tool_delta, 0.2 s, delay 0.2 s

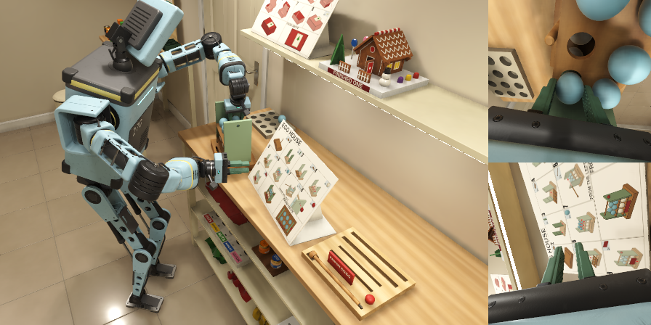R 18 835 1143, 99 4 15, -4 100 0, 20. L -27 831 1507, -6 94 33, -97 2 -24, 42. Base. Camera 999, 1 58 81, 100 -1 0

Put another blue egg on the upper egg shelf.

R500500500500500500499 L503500506500500500497 B500500500
